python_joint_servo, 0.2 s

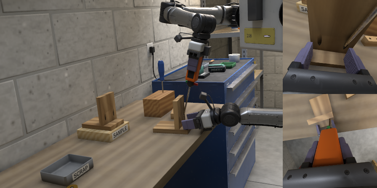R joints 98 3 -100 99 -93 91 143, 452 71 261, 20 -18 -96, -73 -69 -2, 42. L joints 5 23 -34 103 -142 15 -17, 497 75 40, 75 -63 -20, -64 -76 0, 74. Torso joints 556. Base. Camera 1028 1216 471, -28 -93 -23, -95 31 -10
right.servo_j([1.716, 0.047, -1.742, 1.726, -1.631, 1.587, 2.488])
right.gripper.move(0.042)
left.servo_j([0.079, 0.403, -0.590, 1.791, -2.478, 0.265, -0.290])
left.gripper.move(0.074)
torso.move(0.556)
base.move(0.000, 0.000, 0.000)

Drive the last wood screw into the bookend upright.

right.servo_j([1.702, 0.054, -1.763, 1.740, -1.657, 1.573, 2.506])
right.gripper.move(0.032)
left.servo_j([0.064, 0.394, -0.586, 1.781, -2.495, 0.297, -0.291])
torso.move(0.554)
